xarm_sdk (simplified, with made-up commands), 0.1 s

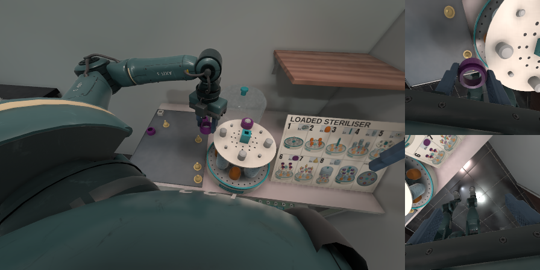R 404 -213 357, 0 0 -100, 0 -100 0, 110. L 379 240 252, 0 1 -100, 3 -100 -1, 47. Base. Head 36 49. Camera 92 47 596, 53 39 -75, 59 -80 0
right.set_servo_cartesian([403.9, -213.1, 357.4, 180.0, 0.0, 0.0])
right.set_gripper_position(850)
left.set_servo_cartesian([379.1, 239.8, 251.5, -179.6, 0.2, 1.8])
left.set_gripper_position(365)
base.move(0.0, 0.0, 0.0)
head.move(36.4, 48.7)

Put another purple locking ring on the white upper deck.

right.set_servo_cartesian([404.1, -213.4, 357.4, 180.1, 0.0, 0.0])
left.set_servo_cartesian([409.6, 205.1, 269.5, -179.6, 0.2, 0.1])
left.set_gripper_position(326)
